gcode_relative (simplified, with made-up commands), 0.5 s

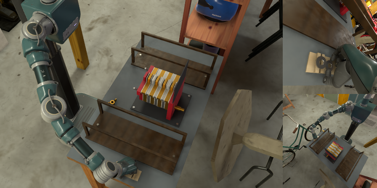R 608 -407 803, 13 -6 -99, 33 94 -1, 15, tips 17 25 107, 18 67 108, 6 44 67, -10 40 59, -21 40 54. Base. Camera 834 -763 2048, -23 52 -82, 91 41 0

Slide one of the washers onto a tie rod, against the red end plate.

G91 G1 X-0.3 Y-0.3 Z19.7 A0.0 B0.0 C0.0 S0.1
M100 (middle) 0.0 1.0 -0.5
M100 (ring) -1.0 0.7 -0.7
